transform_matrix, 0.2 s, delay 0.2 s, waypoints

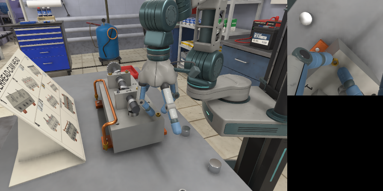R 385 279 122, 0 1 -100, 93 38 0, 19, tips 0 -19 157, 124 0 138, 0 19 157, -124 0 138. Base. Camera 386 738 413, 8 -88 -47, -100 -8 -3
matrix: -0.377 0.926 -0.004 0.385 0.926 0.377 0.005 0.279 0.006 -0.001 -1.000 0.122; gripper: 0.019; thumb: 0.000 -0.019 0.157; index: 0.124 0.000 0.138; middle: 0.000 0.019 0.157; ring: -0.124 0.000 0.138
base: 0.000 0.000 0.000

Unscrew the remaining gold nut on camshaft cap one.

matrix: -0.377 0.926 -0.004 0.385 0.926 0.377 0.005 0.279 0.006 -0.001 -1.000 0.160; gripper: 0.020; thumb: 0.000 -0.020 0.157; index: 0.123 0.000 0.138; ring: -0.124 0.000 0.139
base: 0.001 0.000 0.000
